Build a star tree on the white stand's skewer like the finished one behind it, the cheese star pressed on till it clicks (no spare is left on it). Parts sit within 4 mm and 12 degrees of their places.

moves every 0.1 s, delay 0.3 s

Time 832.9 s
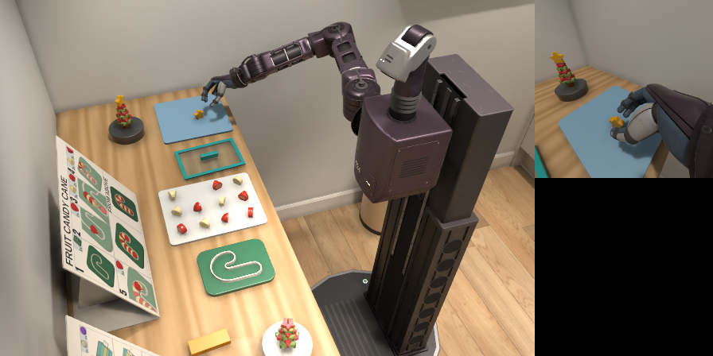C545 R454758604447573457437500578026t513520605i520558605m505559605r492533555l483533550e556705607

hold
R500500499500500500500
hold
hold
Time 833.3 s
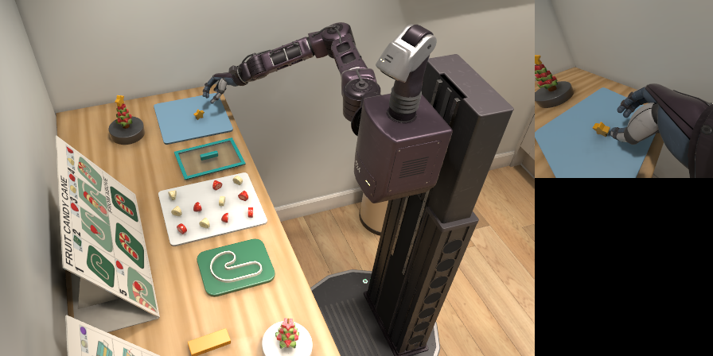C545 R454760610444573461442500582026t513520605i520558605m505559605r492533555l483533550e555706607

hold
hold
R499499497
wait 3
R497503496
R493506493
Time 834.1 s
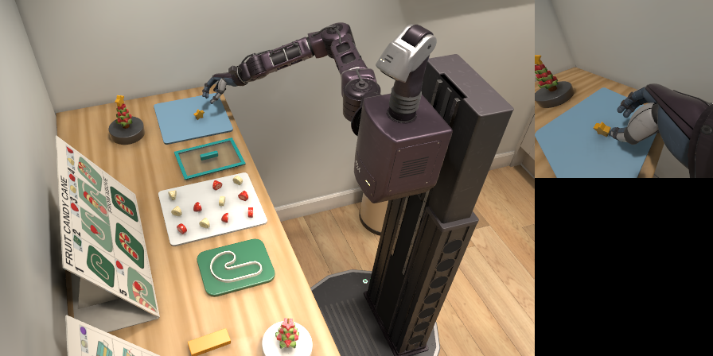C545 R453759609444573461442500582026t513520605i520558605m505559605r492533555l483533550e555706607

R486511490
R483515488
R484517488
R488517490t500502500i500499500m500499500
R494514494t500506499i500498500m500498500
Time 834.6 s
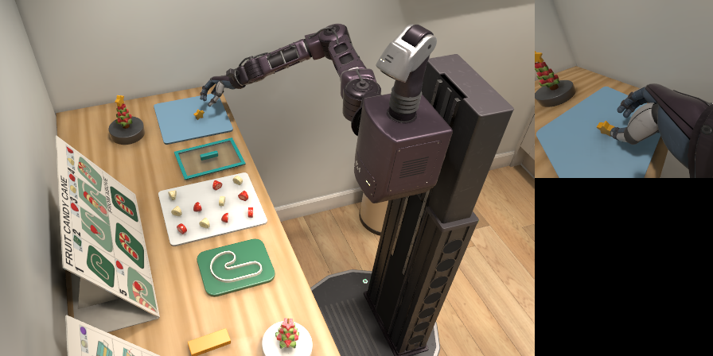C545 R451762607444573461442500582026t513520605i520558605m505559605r492533555l483533550e552707606

R498511497t500503500i500497500m500497500
R500506499t500506499
Rt500499500i499500500m500501500
Ri500499500m500499500
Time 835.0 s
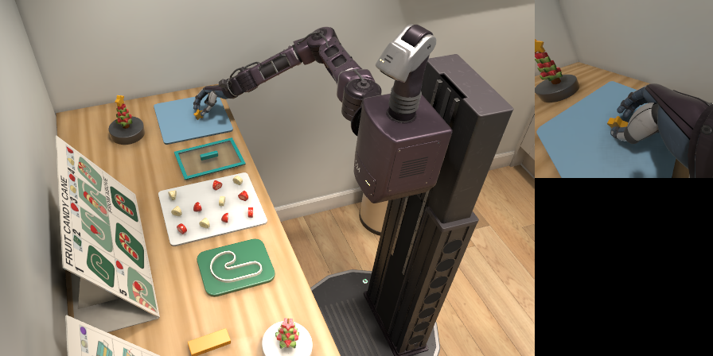C545 R445769604444573461442500582023t513522605i520558605m505558605r492533555l483533550e544709605

Rt500503500i500495500m500495500
Rt500504500m500495500
Ri500495500m500495500
Rt500504500i500495500m500495500
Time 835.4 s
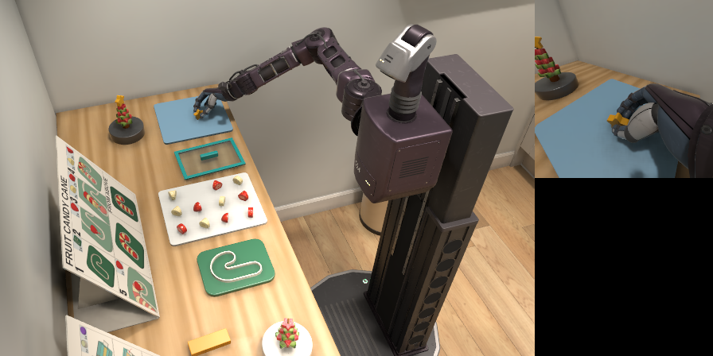C545 R445770604444573461442500582020t513524604i520556605m505557605r492533555l483533550e544709605

Ri500495500m500495500
Rt500501500i500499500m500499500
Rt501507498i499497499m500498499r500500499l500500499
Rt501513495i499495497m500496497r500500498l500500498
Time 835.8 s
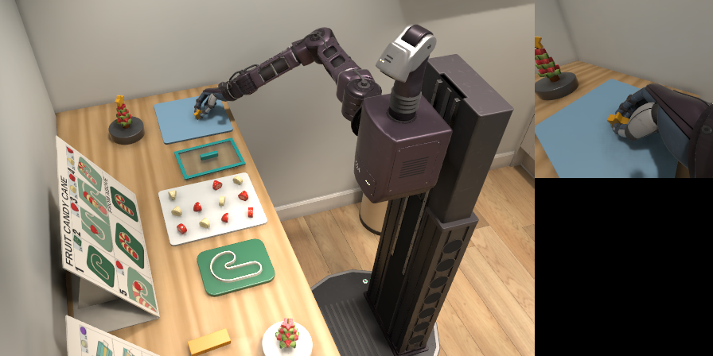C545 R445770604444573461442500582010t513528604i520550606m505550605r492533555l483533550e544709605

Rt501515494i499493497m499494496r500500497
Rl500500498
Ri498492497m499492497r500500498l500500498
Rt502513496r500500498
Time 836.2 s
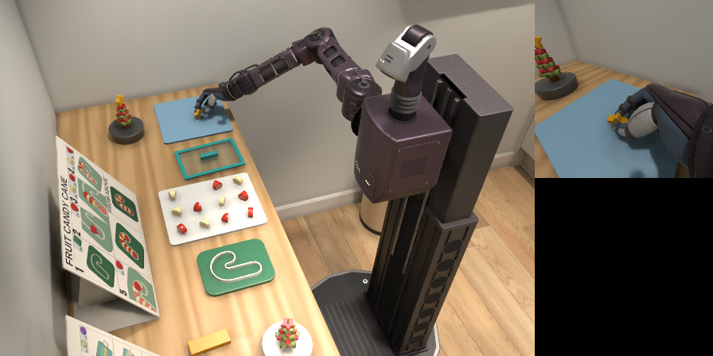C545 R445770604444573461442500582008t513529604i520549605m506550605r492533554l482533549e544709605

Rr500500498l500500498
hold
R500497499t501514495m500494497r500500498l500501498
R500492499
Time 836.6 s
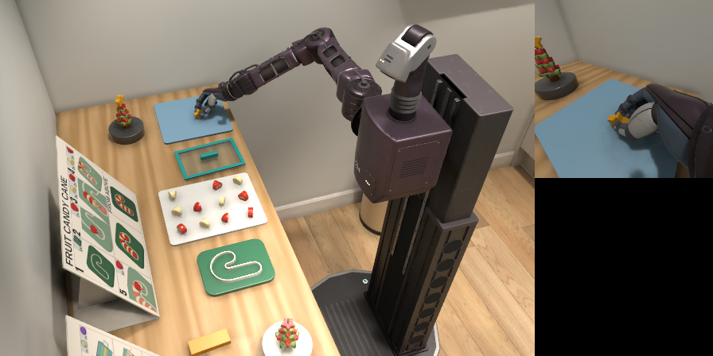C545 R445770604444573461442500582007t513529604i520549605m505549605r492533552l482533547e544709605

R501483499
R501471499r500501499l500501498
R500462498
R499457494
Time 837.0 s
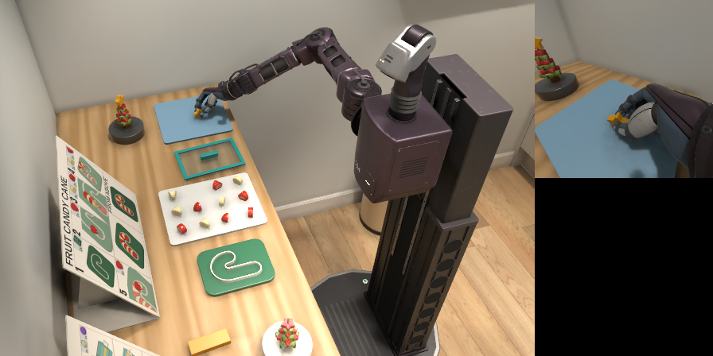C545 R445769604444573461442500582007t513529604i519549605m505549605r492533549l482534545e544709605

R498456486500498500500
R497458476500496500500i499492498r499501499
R496465465500495500500
R494474454500493500500
